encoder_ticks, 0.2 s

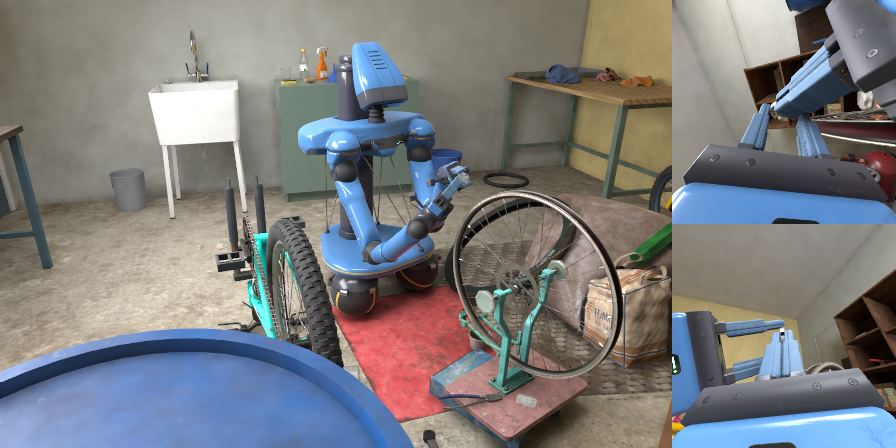R joints 4 31 102 130 -26 77, 657 -174 761, 47 31 83, 53 -85 2, 5. L joints -32 48 103 2 -47 64, 665 -154 774, 81 -53 24, 42 24 -88, 39. Torso joints 10. Base. Camera 1730 -1416 1270, -76 53 -38, 58 81 -2
2089,2403,3213,3528,1747,2922,5,1686,2591,3225,2069,1510,2772,39,10,0,0,2048

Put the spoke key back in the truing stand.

2089,2403,3213,3528,1747,2923,0,1686,2591,3225,2069,1510,2772,25,10,0,0,2048
